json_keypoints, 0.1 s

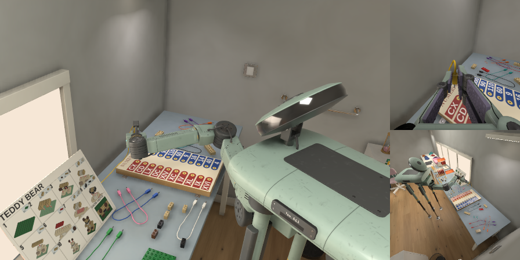R 879 106 1029, 88 -40 -26, -42 -91 0, 11. Base. Camera -280 720 1749, 68 -57 -47, -61 -79 7
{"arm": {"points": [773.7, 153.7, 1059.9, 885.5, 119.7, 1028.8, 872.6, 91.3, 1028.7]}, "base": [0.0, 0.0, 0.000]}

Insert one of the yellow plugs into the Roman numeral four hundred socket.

{"arm": {"points": [793.3, 126.5, 1022.9, 897.3, 74.3, 991.8, 886.8, 57.3, 991.7]}, "base": [0.1, -0.2, 0.000]}
